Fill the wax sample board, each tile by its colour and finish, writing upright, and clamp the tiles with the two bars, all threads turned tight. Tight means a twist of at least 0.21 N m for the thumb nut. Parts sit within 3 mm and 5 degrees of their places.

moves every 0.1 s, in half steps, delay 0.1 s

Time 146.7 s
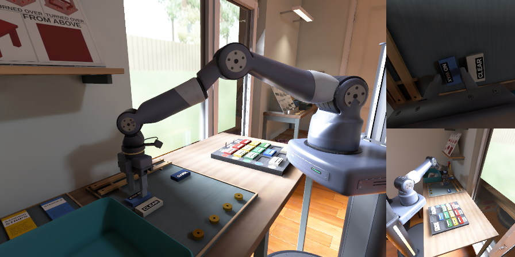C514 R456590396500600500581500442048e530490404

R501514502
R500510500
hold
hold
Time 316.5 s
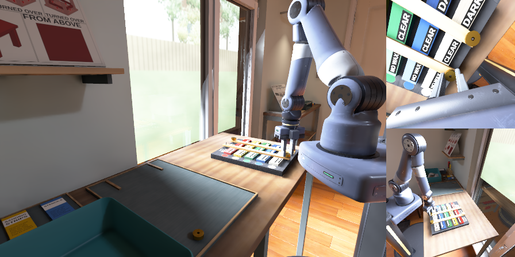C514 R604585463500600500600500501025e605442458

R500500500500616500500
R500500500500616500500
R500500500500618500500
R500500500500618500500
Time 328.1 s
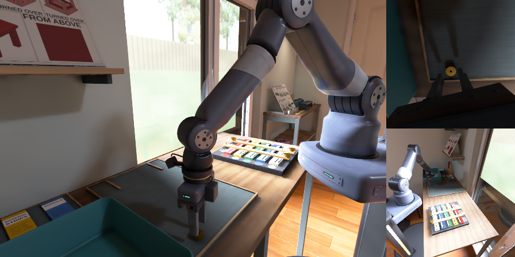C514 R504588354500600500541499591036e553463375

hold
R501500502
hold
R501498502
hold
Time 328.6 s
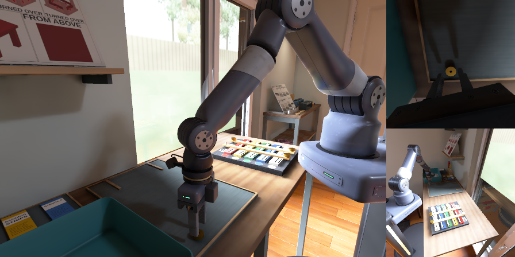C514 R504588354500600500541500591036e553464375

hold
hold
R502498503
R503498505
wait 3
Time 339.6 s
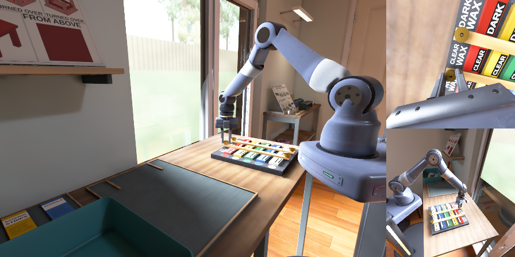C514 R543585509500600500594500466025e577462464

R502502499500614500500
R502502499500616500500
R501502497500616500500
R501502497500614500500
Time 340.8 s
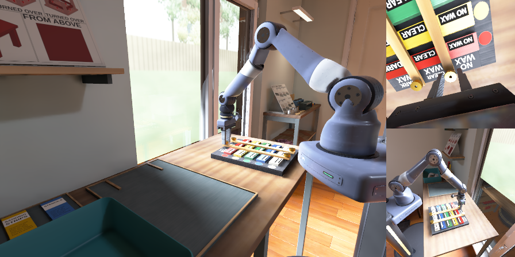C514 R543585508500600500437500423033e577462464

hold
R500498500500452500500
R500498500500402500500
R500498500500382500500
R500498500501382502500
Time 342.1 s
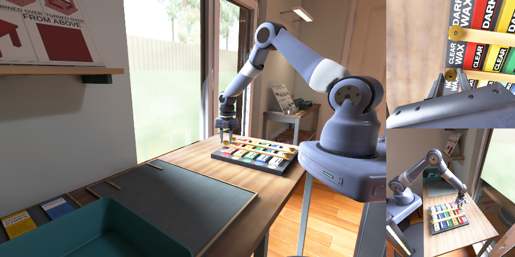C514 R543585509499600500599501486033e577462464

R501500497500384500500
R502500499501384502500
R502498499501382502500
R502498499502384499500
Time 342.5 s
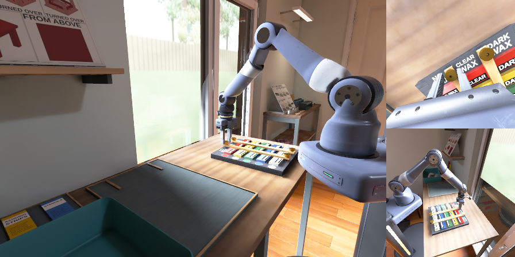C514 R543585508499600500574501568033e577462464

R502498499502382499500
R500500500500384500500
R500498500500386500500
R501498497500386500500
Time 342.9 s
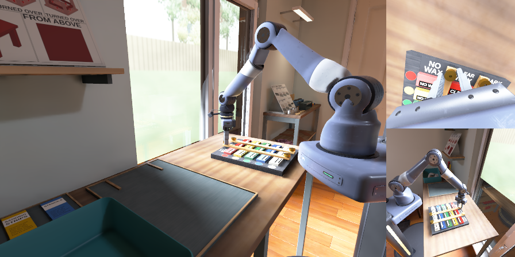C514 R543585509499600500484500599033e577462464

R501498497501384502500
R502500499501382502500
R502500499502386499500
R502498499502388499500
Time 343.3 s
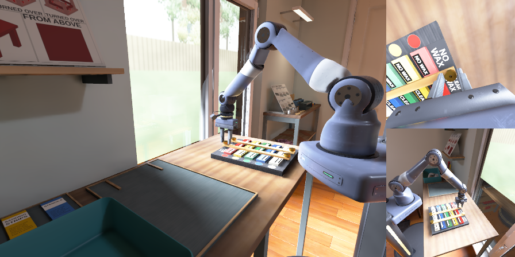C514 R543585508499600500420499560033e578462464

R500498500500406500500
R502498499500434500482
R502500499500466500500
hold
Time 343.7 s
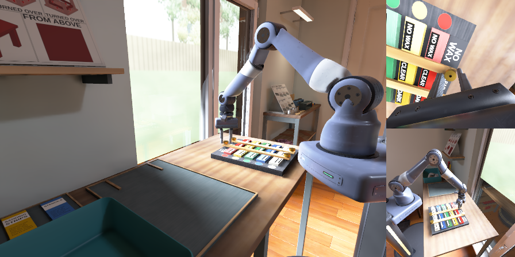C514 R543585508500600500400500492027e577462464

hold
R501500497500500500500
hold
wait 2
R502500499500548500500
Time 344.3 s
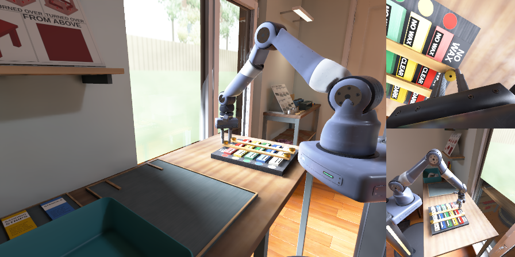C514 R543585508500600500400500490025e577462464

R502500499500598500500
R502500499500614500500
R499500498500616500500
R499500498500614500500
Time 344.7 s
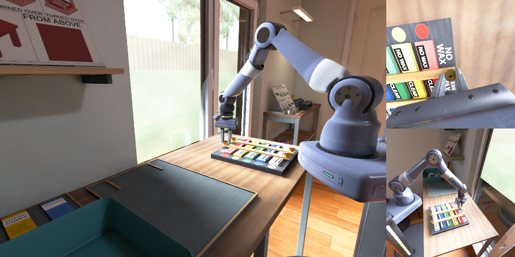C514 R543585508500600500417500555025e577462464

R499500498500616500500
R499500498500616500500
R500500500500618500500
R500500500500616500500
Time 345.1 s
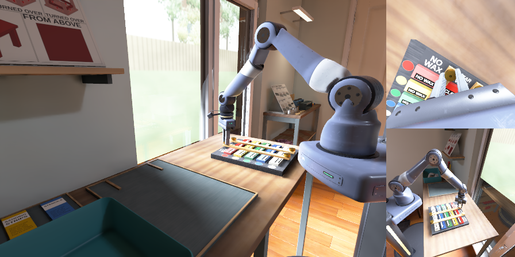C514 R543585508500600500501500600025e577462464

R500500500500616500500
R499500498500616500500
R499500498500616500500
R499500498500616500500
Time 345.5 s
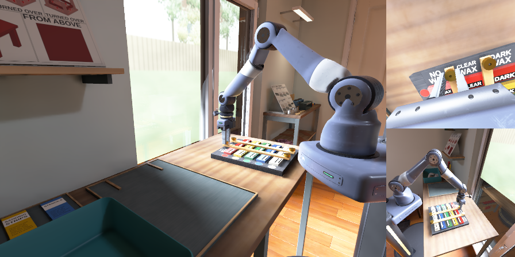C514 R543585508500600500570500571025e577462464

R500500500500614500500
R500500500500616500500
R500500500500616500500
R500500500500618500500
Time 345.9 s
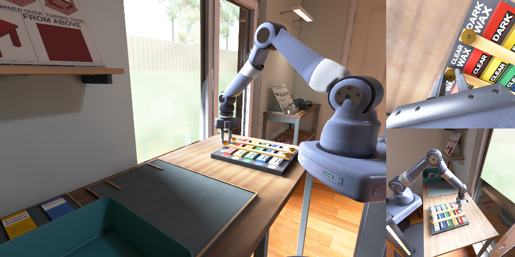C514 R543585508500600500600500492025e577462464

R500500500500618500500
R500500500500618500500
R500500500500616500500
R500500500500618500500
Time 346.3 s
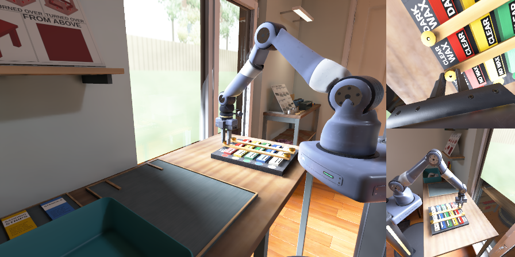C514 R543585508500600500557500418025e577462464

R502500499500616500500
R502500499500618500500
R502500499500614500500
R502500499500592500500
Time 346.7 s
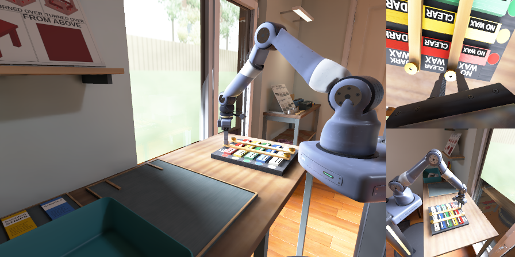C514 R543585508500600500473500404025e577462464

R501500497500566500510
R501500497500534500508
R500500500500510500500
R500498500
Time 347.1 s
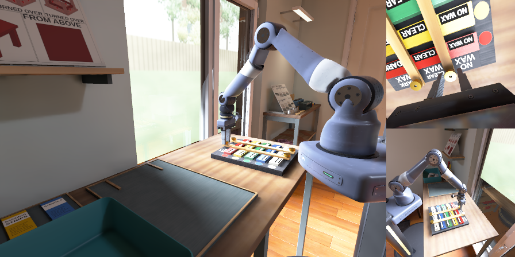C514 R543585508500600500437500422033e577462464

hold
hold
hold
R502498499500452500500
R502498499501404502500
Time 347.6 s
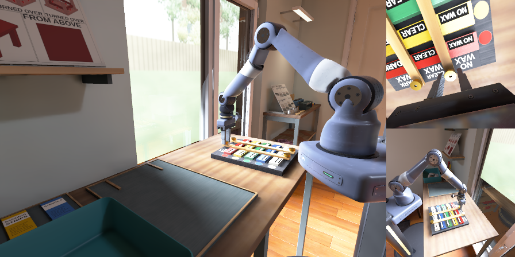C514 R543585508500600500441500419033e577462464

R502498499501386502500
R502498499500382500500
R502498499500384500500
R499500498500384500500
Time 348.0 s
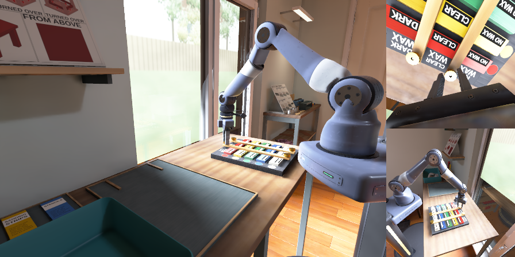C514 R543585508499600500522500402033e577462464

R499500498500384500500
R502500499500384500500
R502498499501382502500
R502498499501384502500
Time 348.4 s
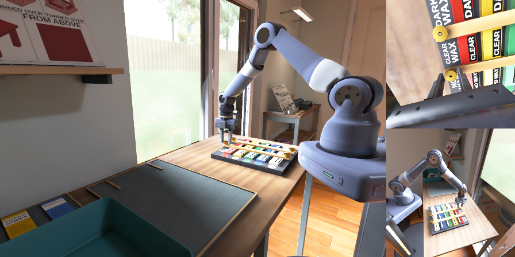C514 R543585508499600500590500455033e577462464

R502498499502386499500
R502500499502384499500
R499498498500384500500
R502498499500382500500
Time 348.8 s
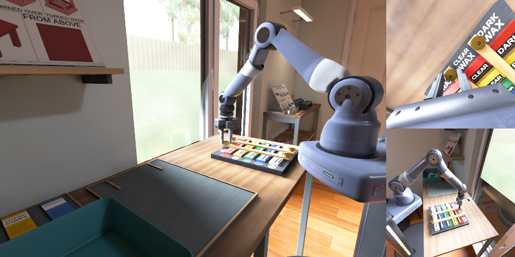C514 R543585508499600500592501540033e577462464

R502500499500384500500
R502500499500384500500
R500498500500382500500
R502498499500384500500
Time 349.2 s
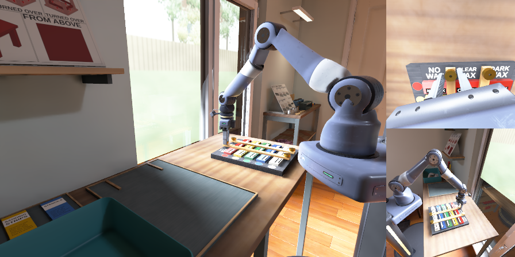C514 R543585508499600500528501596033e577462464

R501500497500384500500
R501500497501382502500
R500498500501384502500
R502498499502384499500
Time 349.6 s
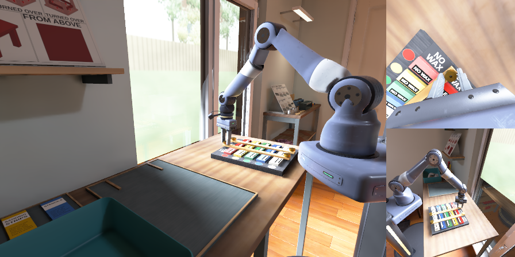C514 R543585508499600499443500582033e577462464

R502498499502384499500
R502498499500388500500
R502498499501410502500
R499500498501436502482
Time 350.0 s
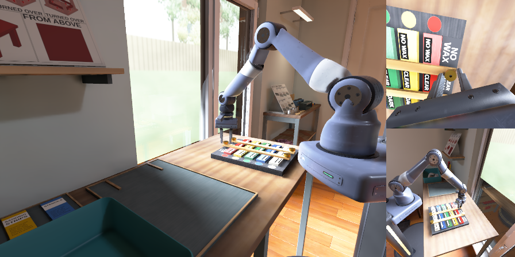C514 R543585508500600500401500512033e577462464

R500498500500466500500
R502498499500488500500
hold
hold
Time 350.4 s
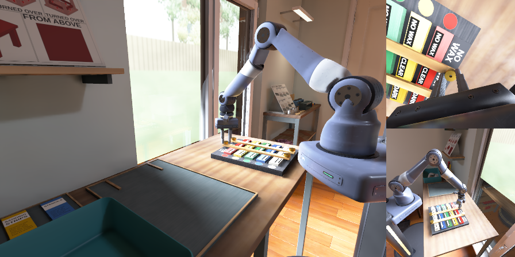C514 R543585508499600500401499489026e577462464

hold
R500500500500550500500
R500500500500598500500
R500500500500614500500
R502500499500614500500
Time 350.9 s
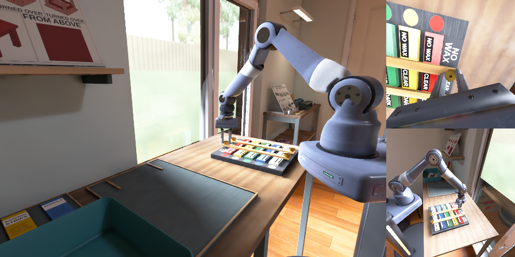C514 R543585508499600500407499536025e577462464

R502500499500616500500
R502500499500618500500
R502500499500616500500
R502500499500616500500
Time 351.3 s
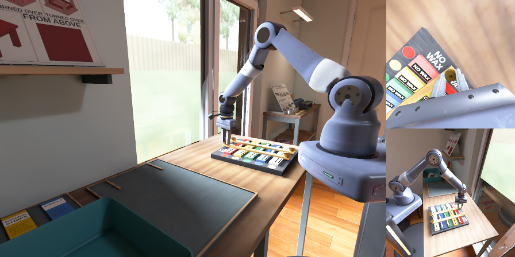C514 R543585508499600500469500595025e577462464

R502500499498614501500
R502500499498618501500
R501500497500616500500
R501500497500614500500
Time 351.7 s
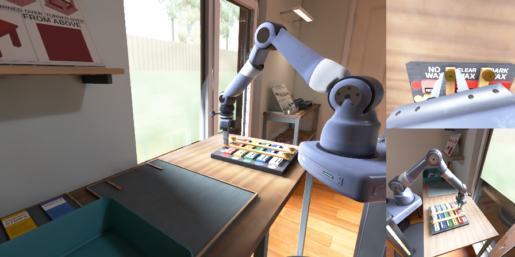C514 R543585508499600500544500590025e577462464

R501500497498616501500
R501500497498616501500
R501500497498616501500
R501500497498616501500
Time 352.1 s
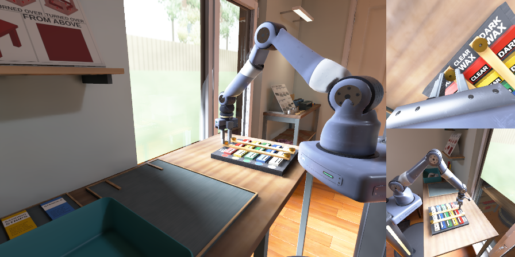C514 R543585508500600500597500524025e577462464

R501500497498616501500
R501500497498618501500
R501500497498618501500
R501500497500618500500
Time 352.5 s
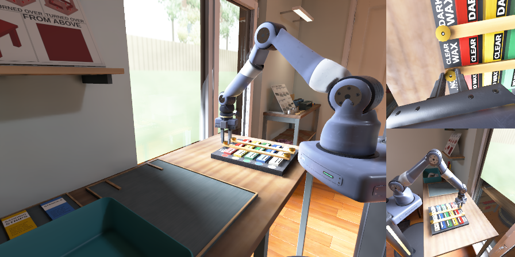C514 R543585508500600500581500441025e577462464

R499500498500618500500
R499500498500616500500
R499500498500616500500
R499500498500612500500
